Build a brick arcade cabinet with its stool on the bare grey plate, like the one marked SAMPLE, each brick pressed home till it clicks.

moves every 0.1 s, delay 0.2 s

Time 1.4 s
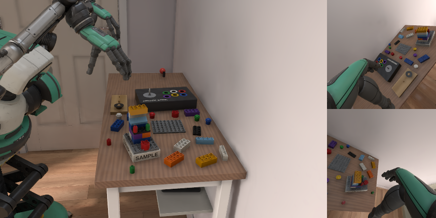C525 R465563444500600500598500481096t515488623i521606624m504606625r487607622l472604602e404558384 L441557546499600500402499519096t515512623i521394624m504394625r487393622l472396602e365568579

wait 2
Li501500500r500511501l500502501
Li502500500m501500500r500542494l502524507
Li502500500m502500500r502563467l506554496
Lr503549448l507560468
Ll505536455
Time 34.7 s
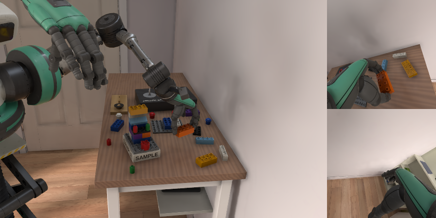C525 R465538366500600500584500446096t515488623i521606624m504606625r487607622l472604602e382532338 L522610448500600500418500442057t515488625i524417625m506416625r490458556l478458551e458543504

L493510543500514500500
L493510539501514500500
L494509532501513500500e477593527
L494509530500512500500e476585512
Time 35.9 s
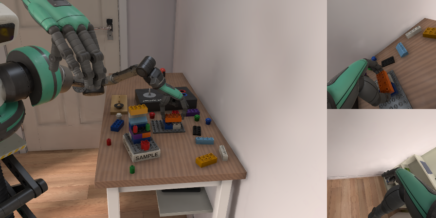C525 R465538366500600500584500446096t515488623i521606624m504606625r487607622l472604602e382533338 L516620489500600500401500486057t515488625i524417625m506416625r490458556l478458551e430606533

hold
L499500500499500500500
L499503500498500500500
L499504501498500500500
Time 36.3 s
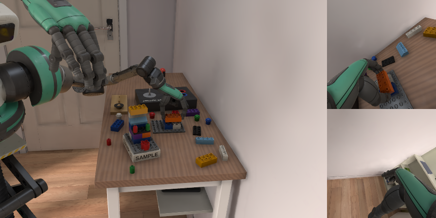C525 R465538366500600500584500446096t515488623i521606624m504606625r487607622l472604602e382533338 L516620489500600500401500485057t515488625i524417625m506416625r490458556l478458551e430606533

L499504501
L500503500
L500503500
L500504500
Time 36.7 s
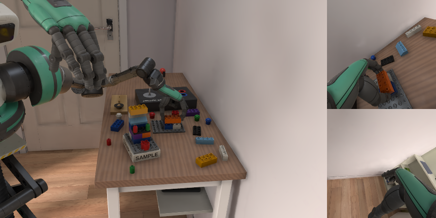C525 R465538366500600500584500446096t515488623i521606624m504606625r487607622l472604602e382533338 L516622489500600498401500485057t515488625i524417625m506416625r490458556l478458551e429608533

L500506500
L499507500
L499510500
L500513500
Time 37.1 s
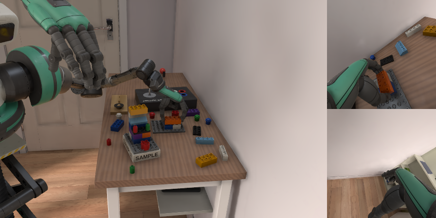C525 R464538366500600500584500446096t515488623i521606624m504606625r487607622l472604602e382533338 L516623489501600498401500485057t514488624i524417625m506416625r490458556l478458551e428609533

L500515500
L500516500
L500514500
hold
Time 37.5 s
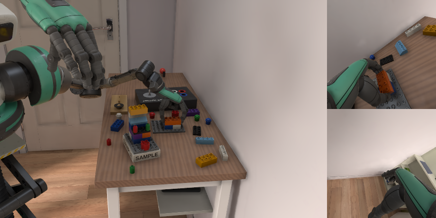C525 R464538366500600500584500446096t515488623i521606624m504606625r487607622l472604602e382533338 L516624489502600498401501485057t514488624i524417625m506416625r490458556l478458551e427609533

hold
L500509500t502473495i499514499m500513498
L500505500t500497500i500501500m500501500
L500502500t500501500i500499500m500499500
L499499500t500501500i500498500m500499500
L499498500t500501500i500498500m500498500
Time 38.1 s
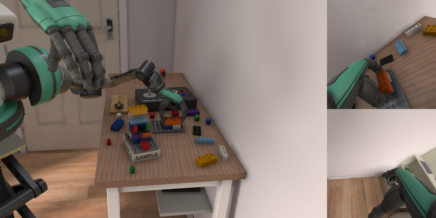C525 R464538366500600500584500446096t515488623i521606624m504606625r487607622l472604602e382533338 L516624489501600498401501485058t514490624i524416625m506416625r490458556l478458551e428609533

L500497500t500501500i500498500m500498500
L500493501t501508499i500493500m500492500r500502502l500501501
L501489502t501508500i500492500m500492500r500502506l501502505
L504486506t501505500i500496500m500495500r500501506l500501503
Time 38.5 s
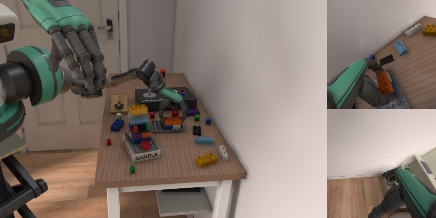C525 R465538366500600500584500446096t515488623i521606624m504606625r487607622l472604602e382533338 L516623489500600498401500485064t514492624i524413625m507413625r490458556l478458551e428609533

L508486511i500501500m500501500l501501505
L513490518t500499500m500503500r500500502l501501504
L517495525500499500500r500500502e503492502
L522501532501498500500r500500502l500500502
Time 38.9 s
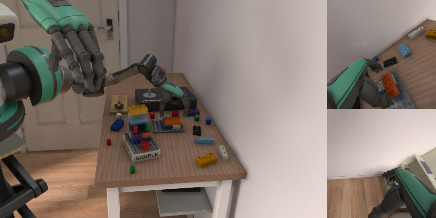C525 R465538366500600500584500446096t515488623i521606624m504606625r487607622l472604602e382533338 L518618492500600498401500485077t515499624i524407625m507406625r490460562l478460555e430607533

L525506537r500500502
L527509539501498499500r500500502l500500501
L527510538501498499500
L523510534
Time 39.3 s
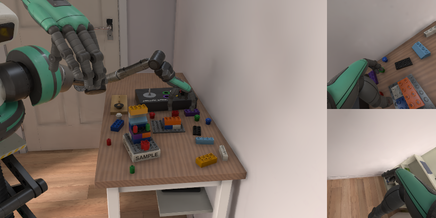C525 R465538366500600500584500446096t515488623i521606624m504606625r487607622l472604602e382533338 L527618505499600498401499484075t515498624i524408625m507409625r490460565l479461559e432604533

L519507529501499499500
L513505520
L508503512
L504501505
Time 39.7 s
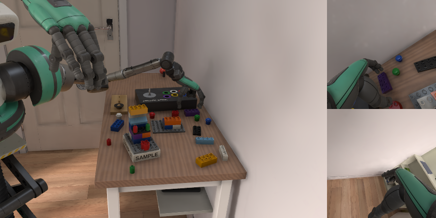C525 R465538366500600500584500446096t515488623i521606624m504606625r487607622l472604602e382533338 L537622520500600499402500482074t515498624i524408625m507409625r490460566l479461560e435601533

hold
L500500500
hold
hold
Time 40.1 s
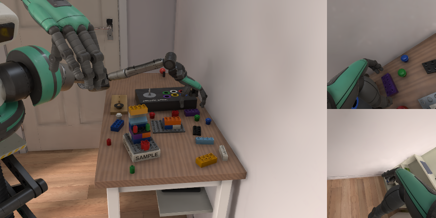C525 R465538366500600500584500446096t515488623i521606624m504606625r487607622l472604602e382533338 L539623523500600500402500482074t515498624i524408625m507409625r490460566l479461560e435600533

L500504499501499500500
L500508499
L500512499500499501500
L500514500
L500511500
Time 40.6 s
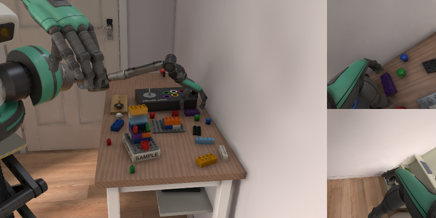C525 R465538366500600500584500446096t515488623i521606624m504606625r487607622l472604602e382533338 L539625522500600500402500481074t515498624i524408625m507409625r490460566l479461560e435601533

L499507500t500495500i500503500m500503500e497501501
L500503500t500493500i500505500m500505500e497498502
L500501500t500493500i500505500m500505500
Lt500494500i500505500m500505500
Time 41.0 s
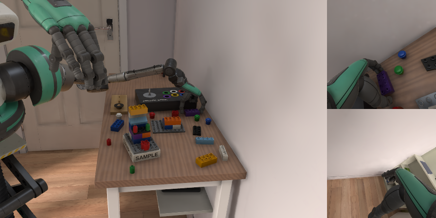C525 R465538366500600500584500446096t515488623i521606624m504606625r487607622l472604602e382533338 L539630522499600500402500480070t515496624i524410625m506410625r490460566l479461560e435602533

Lt500494500i500505500m500505500
Lt500499500i500501500m500500501
Lt501483499i499507500m500507499r500500499l500500499
Lt502466494i499516499m499516497r500500497l500500497
Lt504454487i498523497m499523494l501500497
Lr500500497
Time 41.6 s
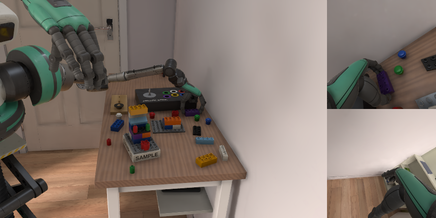C525 R465538366500600500584500446096t515488623i521606624m504606625r487607622l472604602e382533338 L539630522500600500402500480060t515490624i524415625m507415625r490460566l479461559e434601533

Lt504454486i498525496m500524494r500500497l501499498
Ll501500498
Lr500500497l500500498
L500499500
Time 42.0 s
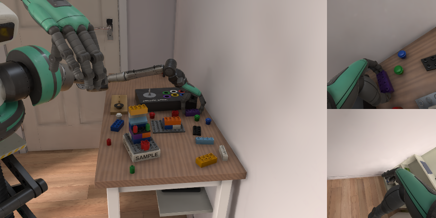C525 R465538366500600500584500446096t515488623i521606624m504606625r487607622l472604602e382533338 L539630522500600500402500480057t515488624i523416625m506415625r490460562l479460556e434601533

L499493499t504454485r500499497l500500498
L497486498
L493479493r500499498l500499498
L488475488
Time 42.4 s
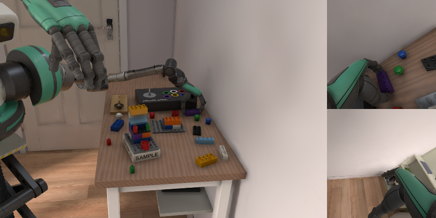C525 R465538366500600500584500446096t515488623i521606624m504606625r487607622l472604602e382533338 L539629522499600500402499480057t515488625i524416626m507416625r490460559l479460554e434601533

L480474480500502500500
L473475474r499499499l500499499
L469478469500502500500
L467482467500503500500
